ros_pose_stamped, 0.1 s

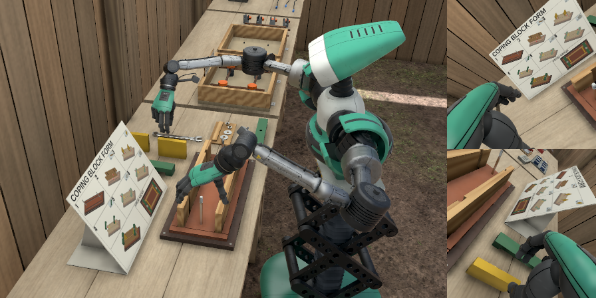R 618 -221 140, 0 0 -100, 29 96 0, 40, tips 15 19 124, 24 75 126, 7 74 125, -10 40 66, -22 39 59. L 497 373 281, 0 0 -100, -97 25 0, 96, tips 15 12 123, 21 -106 124, 4 -106 125, -13 -107 122, -28 -104 102. Base. Camera 526 1413 1148, -6 -82 -56, -100 6 3
right_pose: {position: {x: 0.6180, y: -0.2210, z: 0.1397}, orientation: {x: -0.149, y: -0.989, z: -0.001, w: 0.003}}
right_gripper: {position: 0.0399}
right_thumb: {thumb_x: 0.0153, thumb_y: 0.0195, thumb_z: 0.1242}
right_index: {index_x: 0.0237, index_y: 0.0747, index_z: 0.1256}
right_middle: {middle_x: 0.0068, middle_y: 0.0740, middle_z: 0.1250}
right_ring: {ring_x: -0.0098, ring_y: 0.0399, ring_z: 0.0657}
right_little: {little_x: -0.0216, little_y: 0.0394, little_z: 0.0593}
left_pose: {position: {x: 0.4975, y: 0.3734, z: 0.2814}, orientation: {x: 0.611, y: -0.791, z: 0.000, w: 0.001}}
left_gripper: {position: 0.0960}
left_thumb: {thumb_x: 0.0151, thumb_y: 0.0120, thumb_z: 0.1231}
left_index: {index_x: 0.0211, index_y: -0.1057, index_z: 0.1242}
left_middle: {middle_x: 0.0040, middle_y: -0.1062, middle_z: 0.1253}
left_ring: {ring_x: -0.0125, ring_y: -0.1069, ring_z: 0.1215}
left_little: {little_x: -0.0281, little_y: -0.1044, little_z: 0.1022}
base: {forward: 0.0000, left: 0.0000, turn_left: 0.000}

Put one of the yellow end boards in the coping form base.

right_pose: {position: {x: 0.6219, y: -0.2268, z: 0.1324}, orientation: {x: -0.136, y: -0.991, z: 0.003, w: 0.000}}
right_gripper: {position: 0.0397}
right_thumb: {thumb_x: 0.0154, thumb_y: 0.0197, thumb_z: 0.1243}
right_index: {index_x: 0.0242, index_y: 0.0745, index_z: 0.1256}
right_middle: {middle_x: 0.0067, middle_y: 0.0738, middle_z: 0.1250}
right_ring: {ring_x: -0.0099, ring_y: 0.0403, ring_z: 0.0658}
right_little: {little_x: -0.0215, little_y: 0.0395, little_z: 0.0591}
left_pose: {position: {x: 0.4967, y: 0.3736, z: 0.2814}, orientation: {x: 0.611, y: -0.791, z: 0.000, w: 0.001}}
